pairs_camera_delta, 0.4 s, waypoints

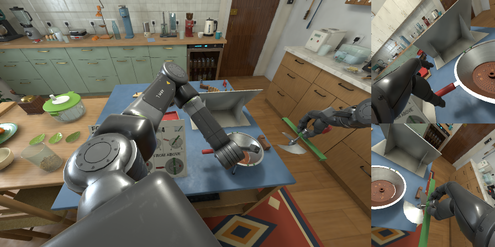R 469 37 533, 0 71 70, 9 -70 71, 14, tips 16 33 124, 23 62 125, 6 62 125, -10 43 56, -22 42 51. L 133 90 634, -3 46 89, 7 89 -46, 96, tips 15 12 123, 24 -104 125, 6 -106 125, -10 -40 71, -22 -39 61. Base. Head 52 45. Camera 1465, 1 -71 -70

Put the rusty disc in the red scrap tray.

R: position x=+0 y=-1 z=-1 rotation rx=+0.2 ry=+0.5 rz=+0.3 grip=-14 thumb thumb_x=+1 thumb_y=+14 thumb_z=-5 index index_x=-1 index_y=-7 index_z=-2 middle middle_x=+0 middle_y=-8 middle_z=-3 ring ring_x=+0 ring_y=+0 ring_z=+0 little little_x=+1 little_y=-1 little_z=+1 | L: position x=+34 y=+0 z=+4 rotation rx=-2.4 ry=+2.5 rz=+7.3 grip=-25 thumb thumb_x=+0 thumb_y=-18 thumb_z=+1 index index_x=+0 index_y=+12 index_z=+0 middle middle_x=+0 middle_y=+14 middle_z=+0 ring ring_x=+0 ring_y=+0 ring_z=-5 little little_x=+0 little_y=+1 little_z=-1 | base forward=+0 left=+0 turn_left=+0.0 | head pan=-0.3 tilt=-0.1
